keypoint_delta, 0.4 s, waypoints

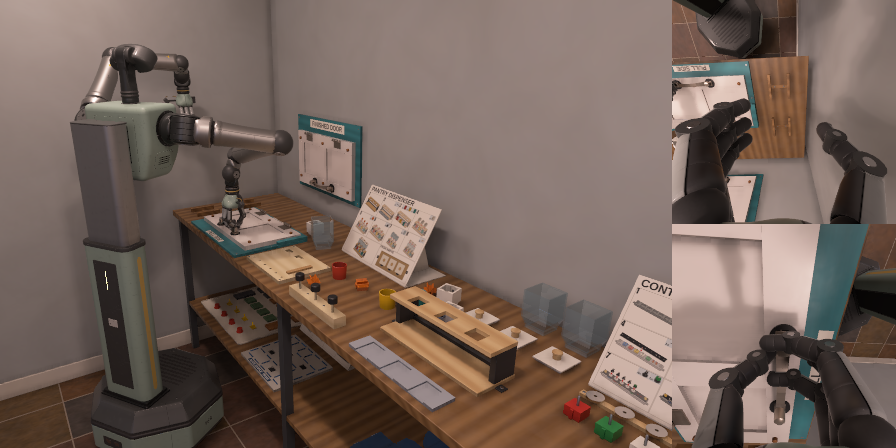R -445 729 2135, -1 100 1, -76 0 -65, 16, tips 0 -18 146, 23 -13 126, 0 17 147, -23 -13 126. L -732 347 2546, 0 100 -1, -45 1 90, 76, tips 0 48 145, 23 -46 147, 0 -46 146, -23 -46 147. Base. Camera 1619, 0 32 95, 100 0 0

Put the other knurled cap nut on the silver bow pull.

R500501500494499471508499525t500506498i500500500m500493498r500500500 L500500500498500504502500496t500500500i500500500m500500500r500500500 B500500500
